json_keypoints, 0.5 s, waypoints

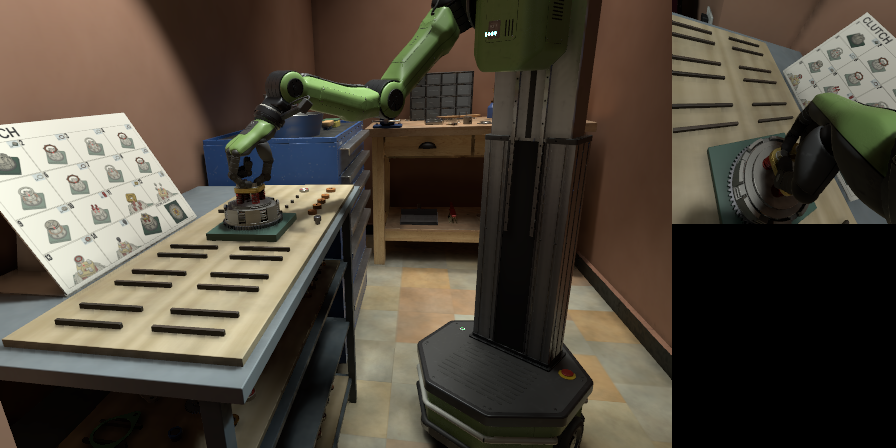R 718 -205 929, 0 1 -100, 99 -12 0, 0, tips 15 34 107, 19 54 108, 6 45 70, -10 42 63. Base. Camera 1144 554 1121, -62 -72 -31, -75 66 -5
{"arm": {"points": [718.4, -205.1, 1049.3, 708.1, -203.3, 929.4, 728.3, -205.8, 929.3], "thumb": [15.0, 34.4, 107.0], "index": [18.9, 54.1, 107.9], "middle": [6.3, 45.3, 69.7], "ring": [-10.0, 41.9, 62.6]}, "base": [0.0, 0.0, 0.000]}

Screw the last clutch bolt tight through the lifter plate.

{"arm": {"points": [718.5, -204.2, 1048.8, 705.3, -202.1, 928.8, 731.0, -205.2, 928.7], "thumb": [16.5, 31.6, 106.6], "index": [19.6, 60.0, 108.0], "middle": [6.3, 45.2, 68.9], "ring": [-10.0, 41.9, 62.7]}, "base": [0.0, 0.0, 0.001]}
